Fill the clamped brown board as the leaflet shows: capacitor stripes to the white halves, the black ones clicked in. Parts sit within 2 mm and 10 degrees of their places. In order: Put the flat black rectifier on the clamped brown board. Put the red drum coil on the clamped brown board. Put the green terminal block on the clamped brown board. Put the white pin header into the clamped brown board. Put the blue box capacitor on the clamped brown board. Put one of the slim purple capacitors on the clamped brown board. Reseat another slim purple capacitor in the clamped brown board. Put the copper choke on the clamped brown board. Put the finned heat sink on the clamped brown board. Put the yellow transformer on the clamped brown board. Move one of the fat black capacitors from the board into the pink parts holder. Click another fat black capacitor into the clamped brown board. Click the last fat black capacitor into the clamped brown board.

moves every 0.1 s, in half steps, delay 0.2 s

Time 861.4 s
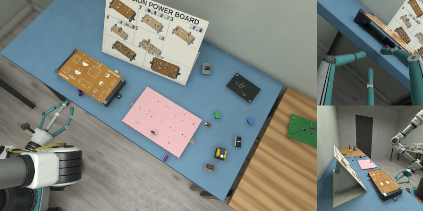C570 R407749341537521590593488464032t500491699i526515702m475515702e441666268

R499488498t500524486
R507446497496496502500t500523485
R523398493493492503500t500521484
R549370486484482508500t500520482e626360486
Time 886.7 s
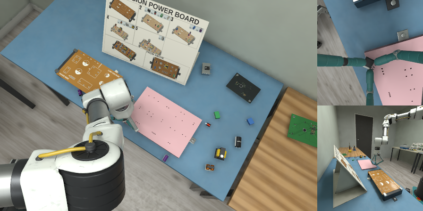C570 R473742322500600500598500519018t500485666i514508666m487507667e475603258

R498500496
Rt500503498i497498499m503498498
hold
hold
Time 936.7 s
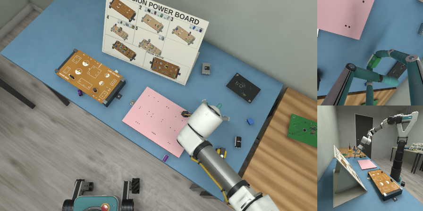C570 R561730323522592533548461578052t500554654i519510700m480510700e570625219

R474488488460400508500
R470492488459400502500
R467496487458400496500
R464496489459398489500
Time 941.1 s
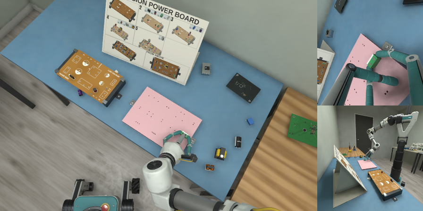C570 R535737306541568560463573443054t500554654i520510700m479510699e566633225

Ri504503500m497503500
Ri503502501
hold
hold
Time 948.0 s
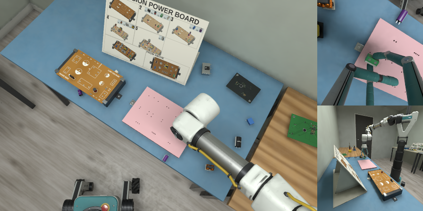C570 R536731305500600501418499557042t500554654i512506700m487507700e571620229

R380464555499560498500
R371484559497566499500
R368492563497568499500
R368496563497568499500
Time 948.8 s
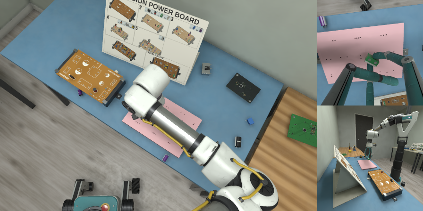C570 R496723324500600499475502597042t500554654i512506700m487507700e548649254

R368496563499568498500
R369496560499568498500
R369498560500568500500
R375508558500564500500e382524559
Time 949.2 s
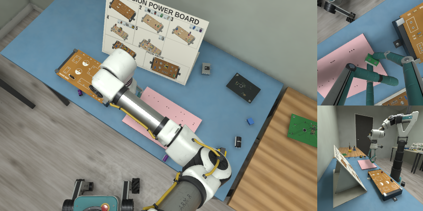C570 R473723335500600497517503599042t500554654i512507700m487507700e526659267

R387518552500558500500
R423528534500540500500
R461530516
R488522503503506501500
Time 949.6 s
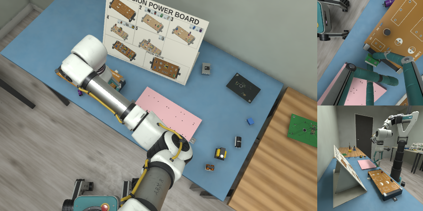C570 R452725345499600496552504585042t500554654i512507700m487507700e506663276

hold
hold
hold
hold
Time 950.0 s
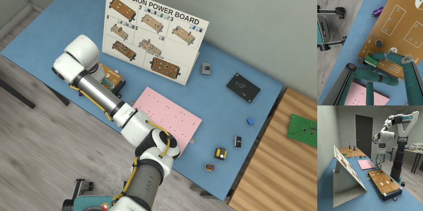C570 R449729347499600496556504582042t500554654i512507700m487507700e505664276

R501502497504498500500
R501506497507496501500
R501510497505496502500
R499510498
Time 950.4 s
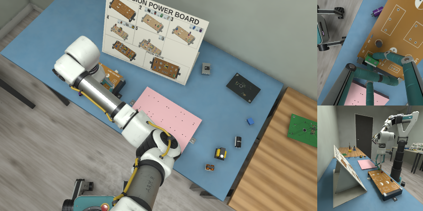C570 R450729347498600498556502583042t500554654i512507700m487507700e506664275

hold
R499504498
hold
hold
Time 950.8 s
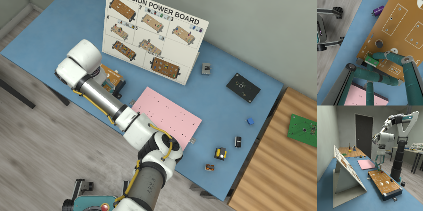C570 R450731347498600499555502584042t500554654i512507700m487507700e506665274

hold
R497500499
R497504499
hold
hold
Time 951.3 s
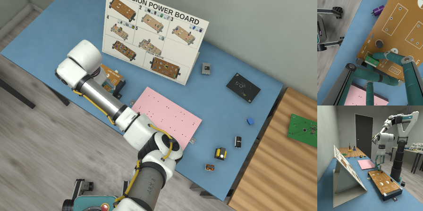C570 R450732347498600499555502584042t500554654i512507700m487507700e506665274

R499500498
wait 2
Ri503502500m497502500
Ri502501499m498501499
Rm498502499
Ri503502500m497502500
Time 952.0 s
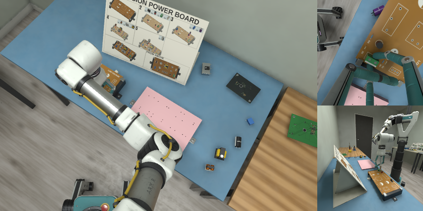C570 R450732347498600499555502584045t500554654i513507700m485508700e506665274

Ri502502501
Ri502502501
Ri501501500
hold
Ri501500499
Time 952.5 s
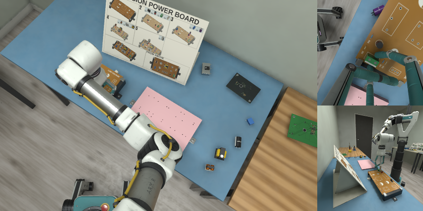C570 R450732347498600499555502584049t500554654i516509699m482510699e506665274

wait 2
R498468496
R500442504
R514444547502502499500
R529472593501504497500
R539498628499506498500
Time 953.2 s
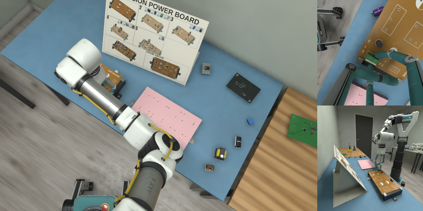C570 R450726348497600500555502584049t500554654i517509699m482510699e506663276

R541514636501508497500e445436580
R539532623
R531546603503506496500
R520538566
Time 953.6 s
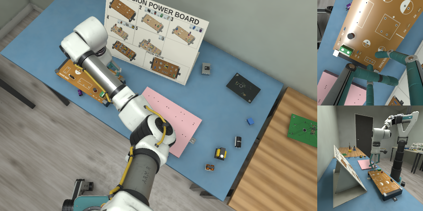C570 R457727369499600499558502582049t500554654i517509699m482510699e497653289

R510520531
hold
hold
hold
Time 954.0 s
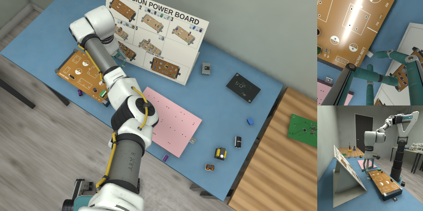C570 R460733380500600499560501580049t500554654i517509699m482510699e490648294

Ri504503500m496502500
hold
Rm497502500
hold
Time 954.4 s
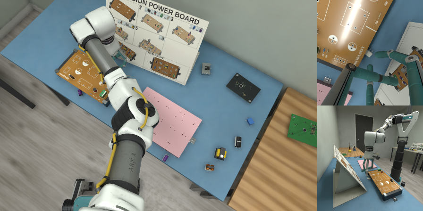C570 R461733381500600500560500580052t500554654i519511699m480511700e490648294

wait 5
R491524491
R485550483
R485558478499498498500
R488544484
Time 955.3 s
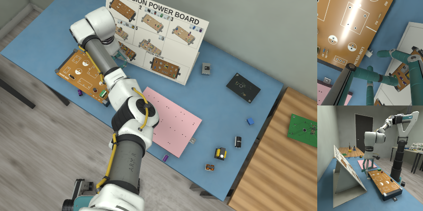C570 R460735380500600500559500580055t500554654i521512699m479512700e489650293

R493524490
R495510494502500499500
hold
hold
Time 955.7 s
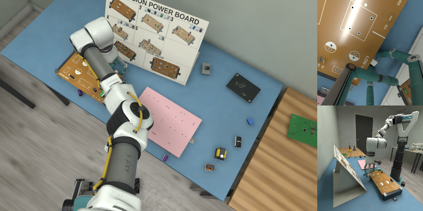C570 R458743378500600499559500581055t500554654i521512699m479512699e486651292

Ri501500501
Ri498498501m502499501
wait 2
Ri499499500
hold
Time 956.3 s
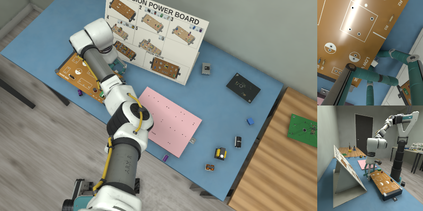C570 R458743378501600500559499581054t500554654i520512700m480512700e487652292

Ri501501500m500500501
hold
Rm499500500
Ri499499500m501500500
hold
hold
Ri498499501m502499501
hold
hold
hold
Ri499500500
R498502496
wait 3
Ri495498499m500500499
hold
Ri496498500
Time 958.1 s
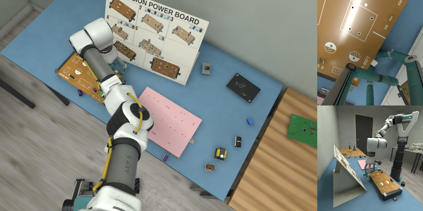C570 R458742378501600500559499581053t500554654i519511701m480511701e487652292

Ri501500501
Ri503501501
Ri499499500
Ri499499500
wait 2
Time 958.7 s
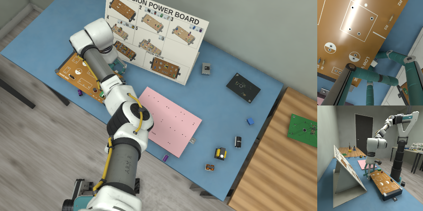C570 R458743378501600500559499581050t500554654i515509700m480511700e487652292

Ri497498499m503499501
hold
Ri498498499m502499501
hold
Ri499499500
hold
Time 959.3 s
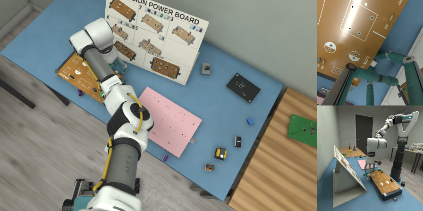C570 R459743378501600500559499581048t500554654i513507699m481511701e487652292

hold
hold
Ri498499499
hold
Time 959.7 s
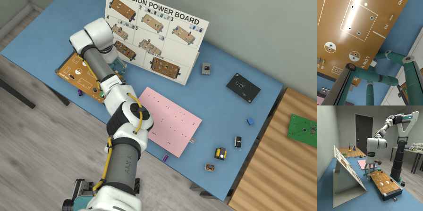C570 R459743378501600500559499581047t500554654i513507699m481511701e487652292

hold
Ri497499501m504498499
Ri497500501
Rm503499499
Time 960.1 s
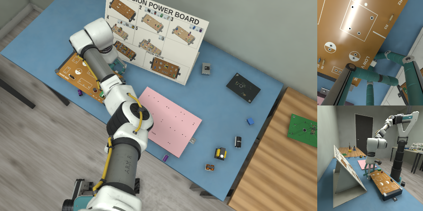C570 R459743378501600500559499581047t500554654i512506699m481511701e487652292

Ri496500500
Ri496500500
Rm502499500
hold
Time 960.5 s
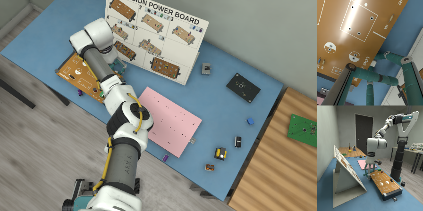C570 R458743378501600500559499581045t500554654i510506700m482510700e487652292

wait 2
R502494499i498500499
R504486505
R511470513
R510456517i498500500
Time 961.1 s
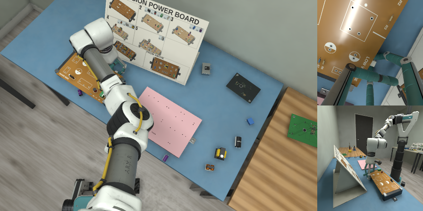C570 R459742378501600500559500581044t500554654i509506700m482510700e487651292

R509446514
R503446505m502499499
R500460500
Ri498500499
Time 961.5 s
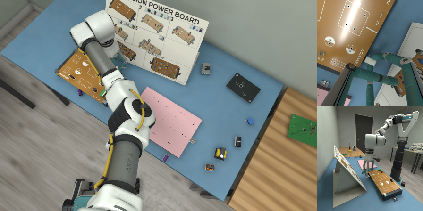C570 R460734381501600500559499581043t500554654i508506700m483510700e489649294

Ri497500499
hold
hold
R509466469498514501500e544510486
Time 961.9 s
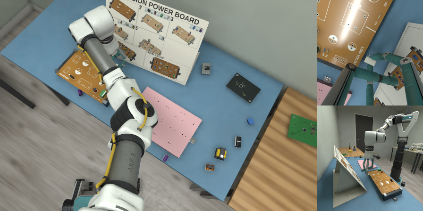C570 R461732381501600500559500581043t500554654i508506700m483509700e489648294

R523438440498528501500e580526464
R540436408499542503500e601546438
R548454388499552503500e595554421
R552478377497558504500e587560408
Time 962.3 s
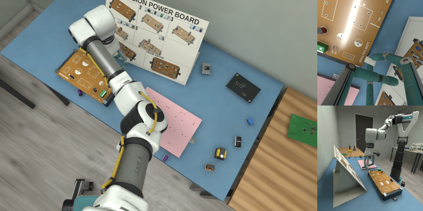C570 R464725373500600500569500572043t500554654i508506700m483509700e501653288

R553490375496560502500e577558401
R552496373495562503500e570554396
R552500373497562504500
R551512376497560504500
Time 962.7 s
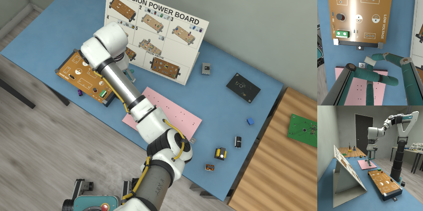C570 R473722352498600500590502543043t500554654i508506700m483509700e516664271

R550528383497556504500
R540550403496546502500
R529568431498534501500
R514566460497520499500
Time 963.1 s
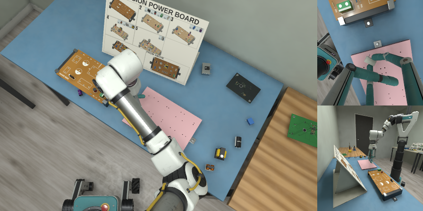C570 R482726331495600500599505510043t500554654i508506700m483509700e524671250

R505552482
R499528494
hold
hold
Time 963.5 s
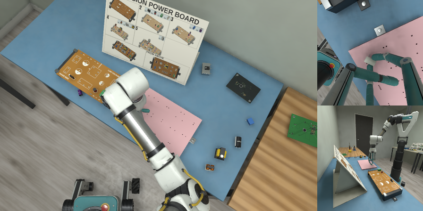C570 R484736326495600499600505501043t500554654i508506700m483509700e524674244

hold
R497504499502500499500
R497508499
R497512499
R497510499
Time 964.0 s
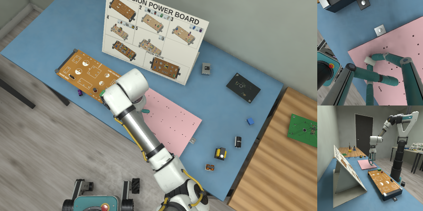C570 R484737326496600500600504502043t500554654i508506700m483509700e524674243

hold
hold
hold
R499500498i502501499m501501499
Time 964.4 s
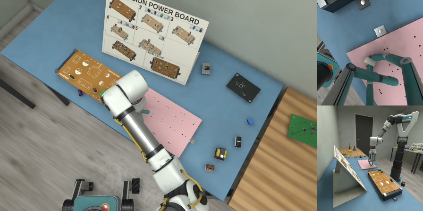C570 R484739327496600500600504502043t500554654i507506699m482509700e524674243

Rm501502499
hold
Ri503502500m501502500
Ri504503500
Ri504504501m501500501
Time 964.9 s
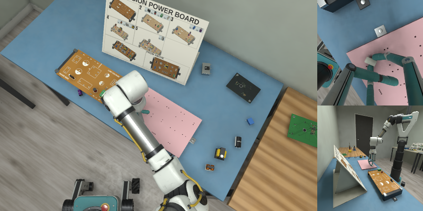C570 R484739327496600500600504502045t500554654i510507698m483511699e524674243

Ri505503501m500498500
hold
Rm499498500
Ri501499500
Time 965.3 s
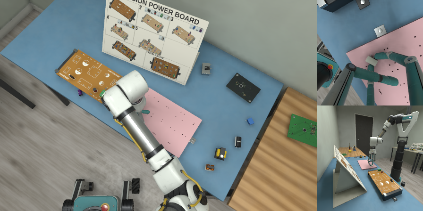C570 R484739327496600500600504502048t500554654i515511699m483510699e524674243

Ri501499500
hold
Ri501500500
R499496498m500501500
R499486498
R498472496501496497500e513490505
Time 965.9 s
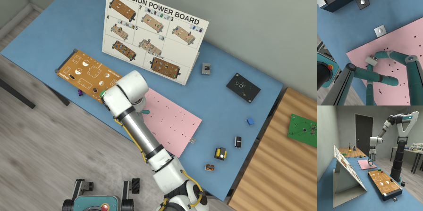C570 R484739327496600500600504502049t500554654i517510699m482510700e524674243

R494448492504472485500
R491432486505446469500
R491436480509428458500
R491454476513420454500
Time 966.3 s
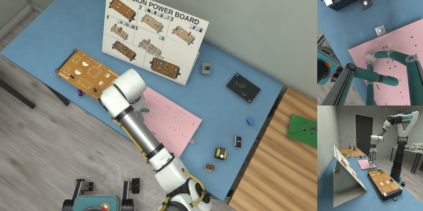C570 R484732326503600502599496516050t500554654i517510699m483510700e526672245

R493476472520418455500
R495490471528416456500e556468482
R497500470532416460500e569462465
R499504470536416465500e580456449
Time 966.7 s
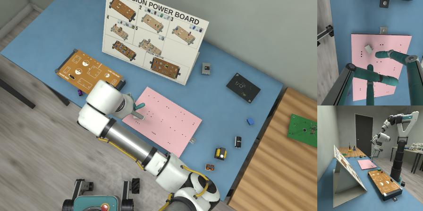C570 R485726323526594521575467557050t500554654i517510699m483510700e532668246

R502510468542416471500e589446431
R505516469544416477500e597432420
R508532470548414484500e597420416
R506542471548418488500e585418424
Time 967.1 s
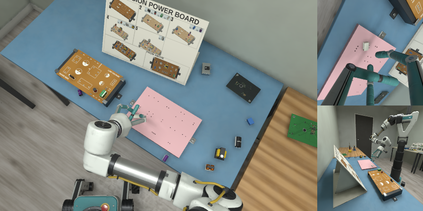C570 R486727321523580556531440573050t500554654i517510699m483510700e546659236

R503538474532440493500
hold
hold
hold
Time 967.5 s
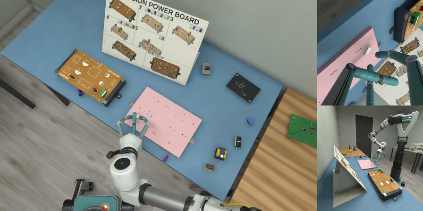C570 R485732318502565576501424565050t500554654i517510699m483510700e557649227

R500498500501500502500
hold
hold
Ri506503500m494503500
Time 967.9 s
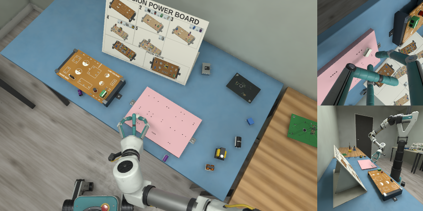C570 R485732318501565576501424565050t500554654i517510699m483510700e557649226

hold
hold
hold
hold
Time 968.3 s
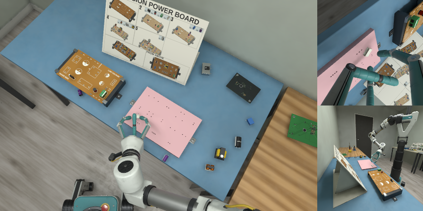C570 R485732318501565576501424565059t500554654i523513699m477513700e557649226

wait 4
R499524512502500499500
R500548522
R500556524503502501500
R501542520
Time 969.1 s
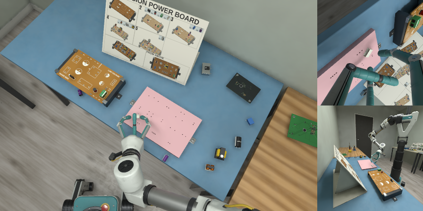C570 R485736320501564577501423564059t500554654i523513699m477513700e556651227

R500524509
hold
hold
hold
